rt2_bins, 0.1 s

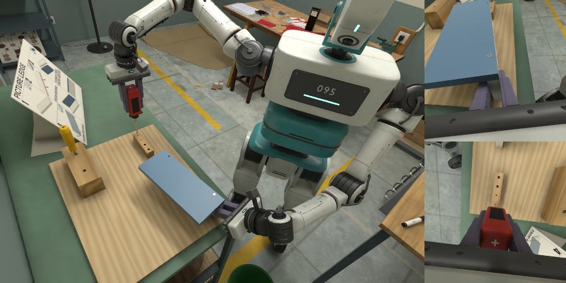R 219 -591 192, 0 -1 -100, 84 -54 0, 42. L 396 -208 44, -31 -75 -58, -93 38 0, 18. Base. Camera 814 -132 757, -69 -17 -70, -34 93 10

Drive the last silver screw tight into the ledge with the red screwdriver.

0 128 128 127 128 128 129 192 128 128 128 128 128 128 255 128 128 128
